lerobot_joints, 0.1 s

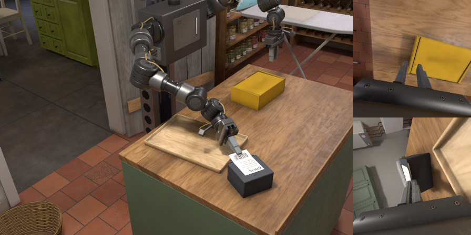R joints 87 49 -108 78 -16 -48 31, 775 -503 84, 84 -40 -36, -33 16 -93, 3. L joints 125 15 -123 95 -63 29 -15, 558 155 167, 5 0 -100, -4 -100 0, 24. Torso joints 683. Base. Camera 1315 -1428 920, -56 63 -54, 76 65 -4
{"right_j1.pos": 87.0, "right_j2.pos": 48.9, "right_j3.pos": -108.2, "right_j4.pos": 77.6, "right_j5.pos": -16.2, "right_j6.pos": -48.4, "right_j7.pos": 30.7, "right_grip.pos": 2, "left_j1.pos": 125.2, "left_j2.pos": 14.9, "left_j3.pos": -123.2, "left_j4.pos": 94.7, "left_j5.pos": -63.4, "left_j6.pos": 29.0, "left_j7.pos": -14.6, "left_grip.pos": 22, "t1.pos": 683.0, "forward.pos": 0.0, "left.pos": 0.0, "turn_left.pos": 0.0}

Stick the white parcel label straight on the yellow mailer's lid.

{"right_j1.pos": 86.6, "right_j2.pos": 48.4, "right_j3.pos": -108.0, "right_j4.pos": 76.8, "right_j5.pos": -17.1, "right_j6.pos": -47.8, "right_j7.pos": 31.0, "right_grip.pos": 0, "left_j1.pos": 125.1, "left_j2.pos": 14.6, "left_j3.pos": -123.3, "left_j4.pos": 94.2, "left_j5.pos": -63.5, "left_j6.pos": 29.2, "left_j7.pos": -14.9, "left_grip.pos": 22, "t1.pos": 682.5, "forward.pos": 0.1, "left.pos": 0.0, "turn_left.pos": 0.0}
